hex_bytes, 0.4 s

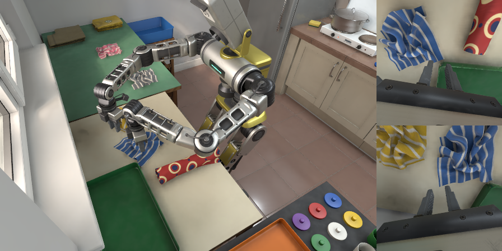R -335 804 767, 0 100 0, 84 0 -55, 27. L -199 800 654, 1 100 0, 37 0 -93, 28. Base. Camera 919, 0 72 70, 100 0 0

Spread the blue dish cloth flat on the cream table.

78985A8A2800800800C097DE7FF89B7F77FCB74BF5800800800
